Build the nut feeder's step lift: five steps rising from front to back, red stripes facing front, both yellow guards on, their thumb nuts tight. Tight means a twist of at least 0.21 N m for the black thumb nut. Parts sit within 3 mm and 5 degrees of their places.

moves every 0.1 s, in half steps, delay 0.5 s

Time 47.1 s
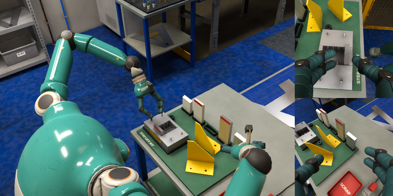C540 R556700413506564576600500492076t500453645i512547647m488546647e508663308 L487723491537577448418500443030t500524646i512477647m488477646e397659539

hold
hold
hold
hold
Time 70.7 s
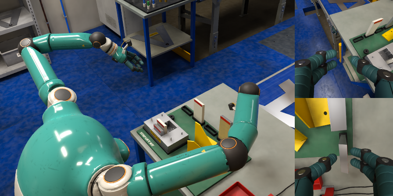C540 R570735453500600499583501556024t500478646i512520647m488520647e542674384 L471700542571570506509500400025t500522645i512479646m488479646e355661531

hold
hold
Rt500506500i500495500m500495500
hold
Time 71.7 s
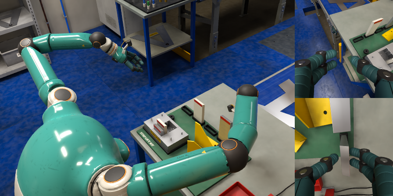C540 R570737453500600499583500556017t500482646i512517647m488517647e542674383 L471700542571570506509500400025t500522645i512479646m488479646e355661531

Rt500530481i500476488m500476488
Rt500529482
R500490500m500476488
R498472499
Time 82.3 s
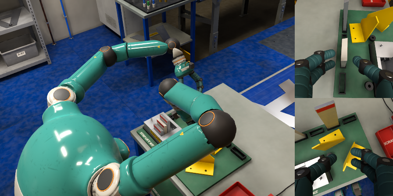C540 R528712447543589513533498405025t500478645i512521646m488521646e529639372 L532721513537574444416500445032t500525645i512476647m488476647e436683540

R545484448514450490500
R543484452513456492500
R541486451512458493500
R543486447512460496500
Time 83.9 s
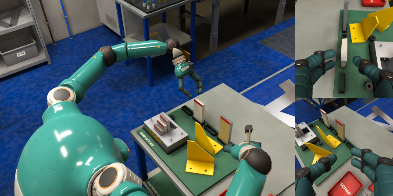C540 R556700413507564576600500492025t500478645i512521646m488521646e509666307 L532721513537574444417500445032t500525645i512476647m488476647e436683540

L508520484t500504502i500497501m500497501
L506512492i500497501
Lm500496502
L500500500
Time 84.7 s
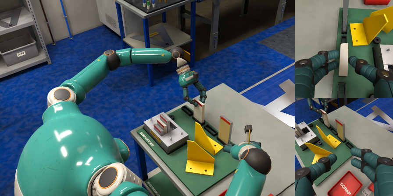C540 R556700413507564576600499492025t500478645i512521646m488521646e509666307 L536729506537574444417500445020t500519644i512482646m488482645e440687538

Lt500496500i500504500m500505500
Lt500496500i500504500m500505500
Lt500496500i500504500m500505500
Lt500501500i500505500m500501500
Lt500490496i500508497m500509496
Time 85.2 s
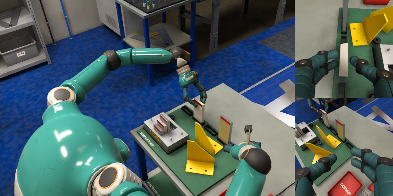C540 R556700413507564576600499492025t500478645i512521646m488521646e509666307 L536729506536574444416500446019t500518645i512483646m488482647e440687538

Lt500478489i500516493m500517492
Lt500469482i500521489m500523488
L500496500t500471483i500521489
L498482499t500471483i500522489m500524488
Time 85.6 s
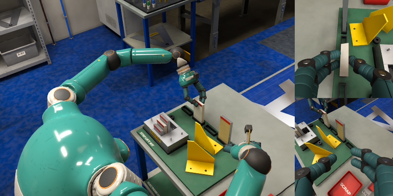C540 R556700413507564576600499492025t500478645i512521646m488521646e509666307 L536729506536574444416500446011t500515646i512486647m488487647e440687538

L494464498
L478458490e476468510
L457458481501498498500
L433460471
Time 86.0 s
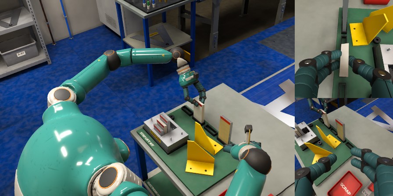C540 R556700413507564576600499492025t500478645i512521646m488521646e509666307 L536729506536574444416500446008t500513645i512488646m488488646e440687538

L414462463501498498500
L408460461
L408462461499500497500
L423478464499500497500
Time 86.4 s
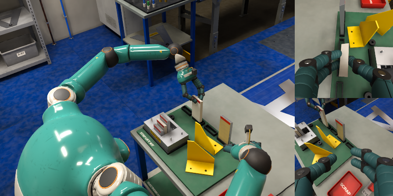C540 R556700413507564576600499492025t500478645i512521646m488521646e509666307 L533722505537574444416500445007t500513644i512488646m488488646e438684539

L438494470e447482507
L459508479
L476516486
L487514491
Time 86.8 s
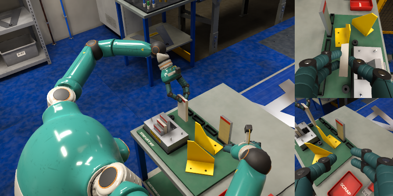C540 R556700413507564576600499492025t500478645i512521646m488521646e509666307 L515714497539575446417502444007t500513644i512488646m488488646e421677545

L493508495
hold
hold
hold
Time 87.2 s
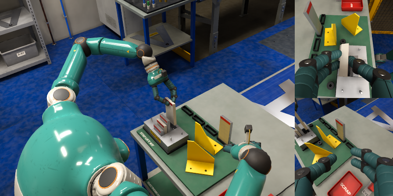C540 R556700413507564576600499492025t500478645i512521646m488521646e509666307 L503714491540574446418503443007t500513644i512488646m488488646e409673547

L498500499
L495504497499498502500
L492506497
L492506497500498500500
L497508498500498500500
L498510499
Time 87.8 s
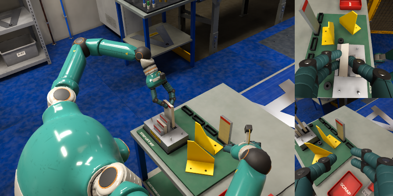C540 R556700413507564576600499492025t500478645i512521646m488521646e509666307 L502715491540574446417503444007t500513644i512488646m488488646e408674548

L500510500
L500510500
L500512500
L500512500
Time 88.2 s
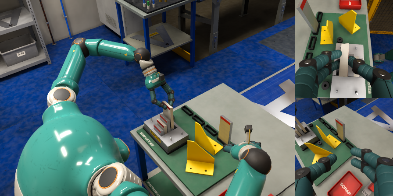C540 R556700413507564576600499492025t500478645i512521646m488521646e509666307 L500717490540574446418502443007t500513644i512488646m488488646e407674548

L498510499
L498510499t500472484i500523488
L500510500
L500512500
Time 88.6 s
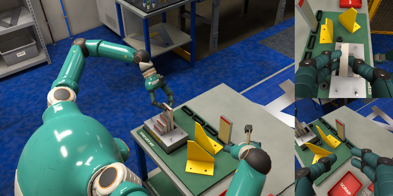C540 R556700413507564576600499492025t500478645i512521646m488521646e509666307 L500719490540575447418502442007t500513644i512488646m488488646e407675548

L500512500
L500510500
L500510500
L500510500
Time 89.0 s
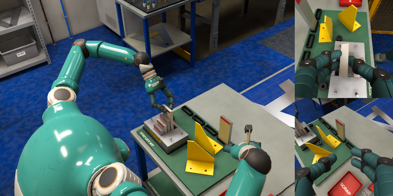C540 R556700413507564576600499492025t500478645i512521646m488521646e509666307 L500721490540575447419502442007t500513644i512488646m488488646e407676548

L500510500
L500510500
L498510499
L498510499
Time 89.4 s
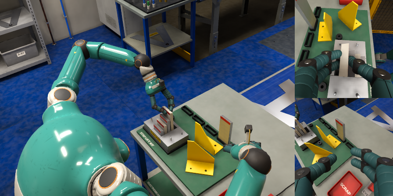C540 R556700413507564576600499492025t500478645i512521646m488521646e509666307 L500724490540575447418502442007t500513644i512488646m488488646e407677548

L500512500
L500510500
R500500500 L500500500500500500500
hold
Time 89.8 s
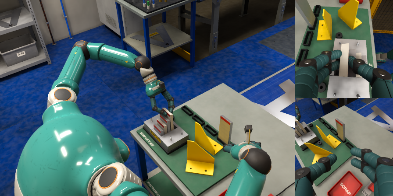C540 R556700413507564576600499492025t500478645i512521646m488521646e509666307 L500727490540575447419502442007t500513644i512488646m488488646e407678548

hold
hold
hold
hold
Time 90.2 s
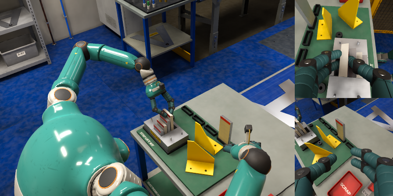C540 R556700413507564576600499492025t500478645i512521646m488521646e509666307 L500728490540574447419502442007t500513644i512488646m488488646e407679548

R502500504t500499500i500502500m500501500 Lt500474485i500522488m500523489
R506506523498494499500t500497500i500503500m500503500 Lt500487494i500511495m500511495
R510514546496486499500 Lt500501500i500500501m500500501
R516520569494474498500 Lt500502500i500499500m500499500
R520524584494466498500 L497498501t500503500i500498500m500498500
R521526590492460497500 L492482509t500504500i500497499m500497499
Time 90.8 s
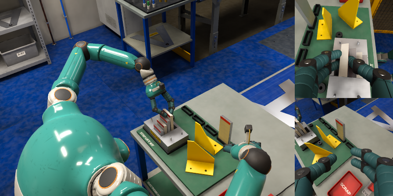C540 R556700413507564576600499492025t500478645i512521646m488521646e509666307 L500728490540574447419502442007t500513644i512488646m488488646e407679548

R523524591491456496500 L486466520t500507500i500493499m500493499
R522524592489456498500 L480458533500494500500t500506501i500494500
R519526593489458498500e556504638 L474460545499486502500m500496500
R516528593492462497500e541514635 L465462558498472499500
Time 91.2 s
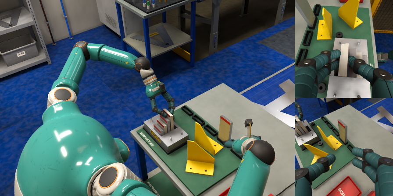C540 R558702422499566575600499503031t500475645i512523646m488523646e517662316 L500728490540574447419503442011t500514644i512486647m488486647e407679548

R515530588495470497500e530522627 L460466569498462499500
R503532567497484498500e519528586 L456468572498454499500
R493532542498496499500e511530537 L458470568497450498500
R495518518 L459468567498448496500
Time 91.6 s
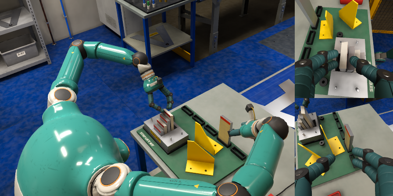C540 R563708441476571566594499534031t500475645i512523646m488524646e533659341 L498722494541574447420502441023t500520645i512481646m488480646e402676548

L462470566498446499500
L462472566498448499500
L463472569497450498500
L462470571497452498500
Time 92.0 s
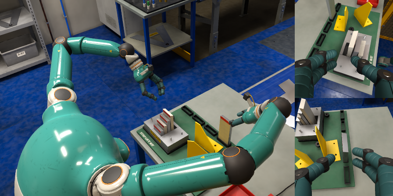C540 R564715459463574556584500555031t500475645i512523646m488524646e541664367 L489714508554574459438502421025t500522645i512479647m488479646e384670546

L462470571498458499500
L468476558500468500500
L478482543500480500500
L489490524
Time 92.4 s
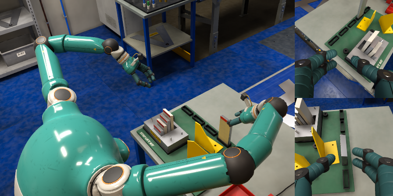C540 R564717462463574556584500555031t500475645i512523646m488524646e541666369 L481707524567572483474502403025t500522645i512479647m488479646e367664539

L495498507500498500500
hold
hold
R491512513500496500500t500504500i500497500m500496500
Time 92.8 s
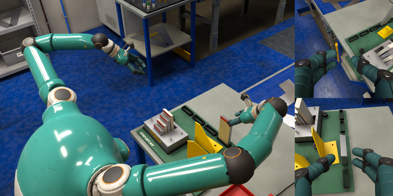C540 R564717462463574556584500555031t500475645i512523646m488524646e541666368 L473701539570571504505500400025t500522645i512479647m488479646e357661533

R485526526t500507498i500495499m500495499
R482532529499496502500t500502500i500498500m500497500
R485528526t500507498i500494499m500494499
R486524520t500516494i500488496m500487496
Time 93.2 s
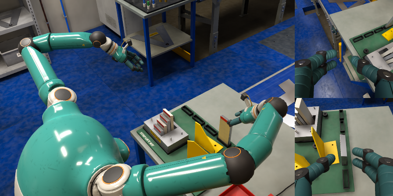C540 R564717462463574556584500555031t500475645i512523646m488524646e541666368 L471700542570571506509500400025t500522645i512479647m488479646e356661532

R490520515t500502500i500498500m500498500
R494512508t500493503i500504502m500505502
R497510505t500489504i500508503m500506502
Rt500493502 L502500501
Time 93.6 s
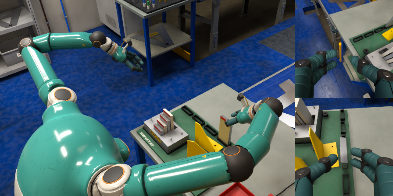C540 R561722466462574555582501557023t500480644i512520646m488520646e542668372 L471700542570571506509500400025t500522645i512479647m488479646e356661532

Rt500498500i500502500m500502500
Rt500501500
R500500500
Rt500504500i500496500m500496500
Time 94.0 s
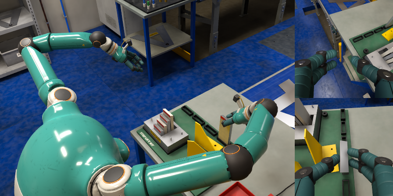C540 R559726469461574555582501557015t500484644i512516645m488516646e542670374 L471700542570571506509500400025t500522645i512479647m488479646e356661532

Rt500505500i500495500m500495500
Rt500505500i500495500m500495500
Rt500505500i500495500m500495500
Rt500505500i500495500m500495500
Rt500505500i500495500m500495500
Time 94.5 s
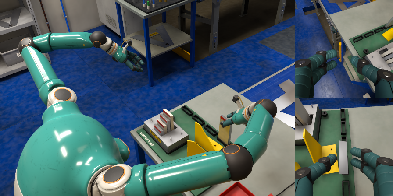C540 R559726469461574555582501557025t500478646i512520647m488520647e542670374 L472700542570571506509500400025t500522645i512479647m488479646e356661532

Rt500500499i500499500m500498500
Rt500512494i500491496m500491496
Rt500523488i500483492m500483492
Rt500531482i500476488m500477488
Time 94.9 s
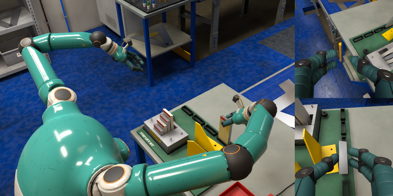C540 R559726469461574555582501557014t500484646i512515647m488515647e542670374 L472700542570571506509500400025t500522645i512479647m488479646e356661532

R500496500
R498482499
R494466501m500477488
R479454513
R460450519501500498500
R435460531e488462499
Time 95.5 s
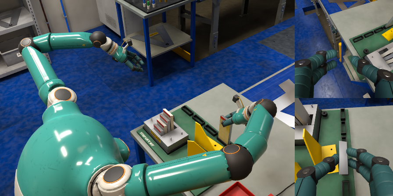C540 R559726470461574555582501557008t500487645i512512646m488512646e542670374 L472700542570571506509500400025t500522645i512479647m488479646e356661532

R420468540503502499500e489462505
R410474543503502499500e489464509
R409472542e488468514
R410468543501502498500e484462520
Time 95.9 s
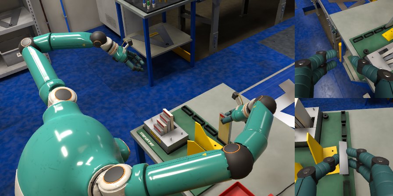C540 R557722470462574555582501557007t500487645i512512646m488512646e542668374 L472700542570571506509500400025t500522645i512479647m488479646e356661532

R409470544501502498500e481460528
R409476544503502499500e480462533
R412476540503502499500
R426484527
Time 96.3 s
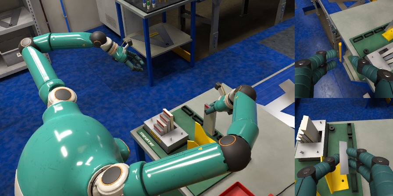C540 R540716478463574555583500556007t500487645i512512646m488512646e539660375 L472700542570571506509500400025t500522645i512479647m488479646e356661532

R441496513
R461510500
R476514493
R488510492
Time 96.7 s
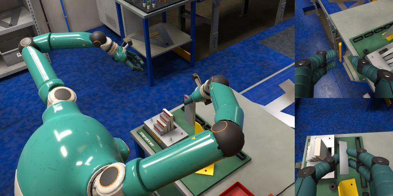C540 R521710488464574556583498555007t500487645i512512646m488512646e535652381 L472700542570571506509500400025t500522645i512479647m488479646e356661532

R496502495
R499498497
hold
R499496497t500528484i500476488
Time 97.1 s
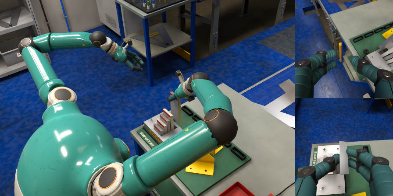C540 R507710492465574557584498555007t500487645i512512646m488512646e532647386 L472700542570571506509500400025t500522645i512479647m488479646e356661532

hold
hold
hold
R499496497
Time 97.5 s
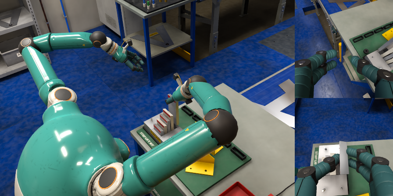C540 R506712491465574557584497555007t500488645i512512646m488512646e532648385 L472700542570571506509500400025t500522645i512479647m488479646e356661532

R496496495
R490498493
R490498493500498500500
R491498492
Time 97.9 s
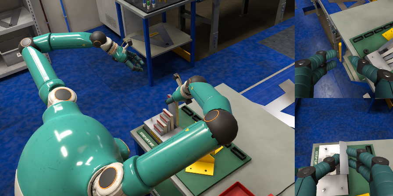C540 R505712491465574557584498555007t500487645i512512646m488512646e532648385 L472700542570571506509500400025t500522645i512479647m488479646e356661532

R495502494502498501500
R497506498
R500508500
R501506498
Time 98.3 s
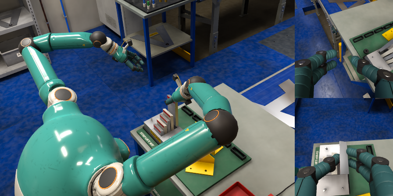C540 R505713490465574557584498555007t500487645i512512646m488512646e532647385 L472700542570571506509500400025t500522645i512479647m488479646e356661532

R501506498
R499506497
R499506497
R501506498
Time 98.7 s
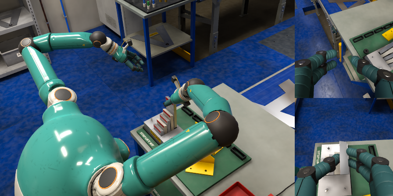C540 R503714489464574557583498556007t500487645i512512646m488512646e533648385 L472700542570571506509500400025t500522645i512479647m488479646e356661532

R500508500
R498508499
R499506497
R501506498e497494505
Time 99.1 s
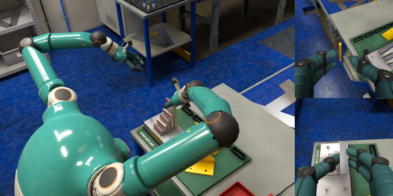C540 R503717489464574557583498556007t500487645i512512646m488512646e533649385 L472700542570571506509500400025t500522645i512479647m488479646e356661532

R501506498e497496505
R500506500e499500502
R499508497e501506506
R499506497e501506503
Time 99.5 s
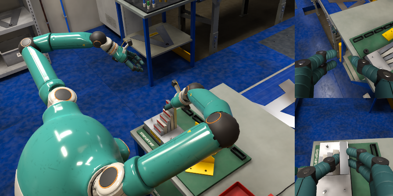C540 R503719489464574557583498556007t500487645i512512646m488512646e534650386 L472700542570571506509500400025t500522645i512479647m488479646e356661532

R499508497
R500506500
R501508498
R501504498
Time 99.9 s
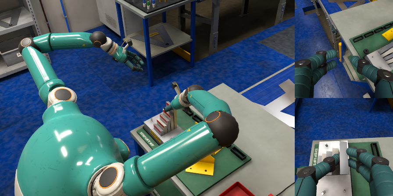C540 R503722489464574557583498556007t500487645i512512646m488512646e534650387 L472700542570571506509500400025t500522645i512479647m488479646e356661532

hold
R499504497498500499500
R501496498
R501496498500500500500
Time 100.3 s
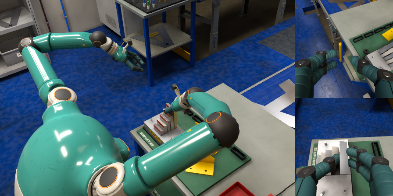C540 R503724489464574557583498556007t500487645i512512646m488512646e534652387 L472700542570571506509500400025t500522645i512479647m488479646e356661532

hold
hold
hold
hold
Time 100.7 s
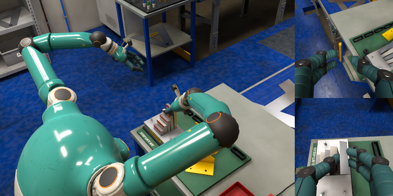C540 R503724489464574557583498556007t500488645i512512646m488512646e534652387 L472700542570571506509500400025t500522645i512479647m488479646e356661532

Rt500527485i500475487
hold
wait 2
R500500500t500517492i500485493m500485494
Rt500503499i500497499m500497499
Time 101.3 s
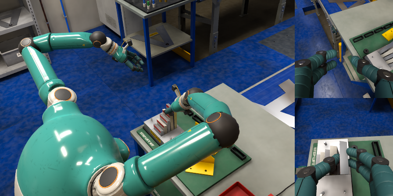C540 R503724489464574557583498556008t500487645i512512646m488512646e534652387 L472700542570571506509500400025t500522645i512479647m488479646e356661532

Rt500499500i500501500m500501500
Rt500498500i500502500m500502500
Rt500497500i500503500m500503500
Rt500494500i500506500m500506500
Rt500492501i500506500m500506500
Rt500491501
Rt500491501
Rt500491501
Rt500491502
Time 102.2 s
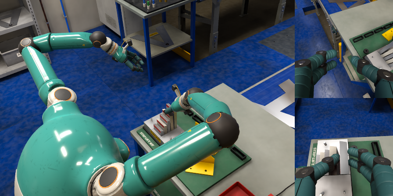C540 R503724489464574557583497556013t500485645i512516647m488515647e534652387 L472700542570571506509500400025t500522645i512479647m488479646e356661532

hold
R497498493t500492502
R503482485
R511470476498498499500
R524466465500494500500t500500501
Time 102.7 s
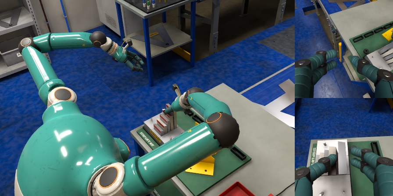C540 R504724489464573558583497555024t500479644i512521647m488521647e534652387 L472700542570571506509500400025t500522645i512479647m488479646e356661532

R535476452500488500500t500505500
R550492437499480502500t500506500e519530440
R558500429499472502500t500504499
R560504427499466502500
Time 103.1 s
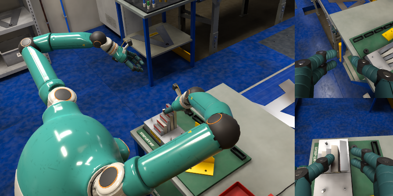C540 R504721487464574557583498556031t500472646i512521647m488521647e534651385 L472700542570571506509500400025t500522645i512479647m488479646e356661532

R558504426501462503500
R556504429499460504500e515554474
R552504434498462503500e515558486
R547506442499468502500e513558495
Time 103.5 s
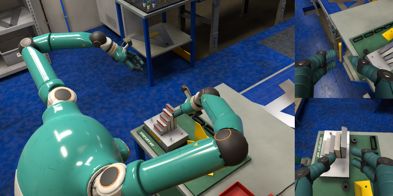C540 R513717476457574552576498565027t500476646i512521647m488521647e537654374 L472700542570571506509500400025t500522645i512479647m488479646e356661532

R538504451499472502500e514574500
R533504455499472502500e514594507
R534510458499474502500e509606516
R531510461499476502500e502608528
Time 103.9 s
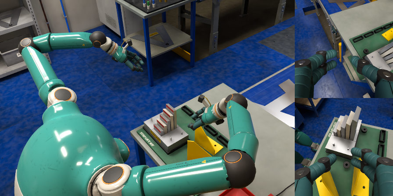C540 R525718460443572539555499584026t500478645i512521647m488521647e541665365 L471700542570571506509500400025t500522645i512479647m488479646e356661532

R521522469497480501500e494606537
R512542479496486502500e487606540
R497544491499492502500e485580526
R482544502e489544505
